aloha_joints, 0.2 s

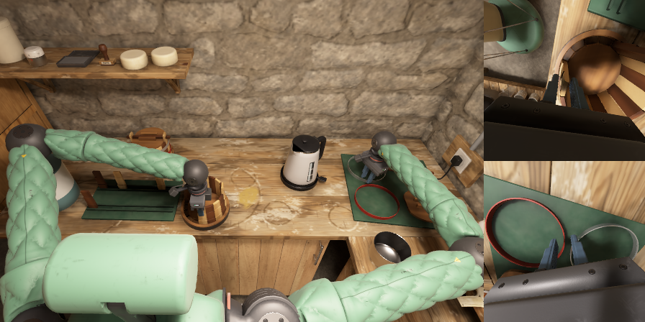R joints 120 82 -123 88 -86 86 -103, 681 -775 982, 0 0 -100, 95 31 0, 26. L joints 108 25 -103 127 100 -76 7, 521 -53 1019, 0 1 -100, 100 -5 0, 22. Torso joints 643. Base. Camera -91 -176 1873, 71 -4 -70, -5 -100 0
[1.893, 0.433, -1.798, 2.221, 1.749, -1.330, 0.114, 0.20, 2.094, 1.433, -2.155, 1.539, -1.508, 1.501, -1.804, 0.24, 0.643, 0.000, 0.000, 0.000]

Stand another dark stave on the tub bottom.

[1.899, 0.436, -1.790, 2.221, 1.759, -1.335, 0.111, 0.20, 2.094, 1.433, -2.155, 1.540, -1.509, 1.500, -1.804, 0.24, 0.643, 0.000, 0.000, 0.000]
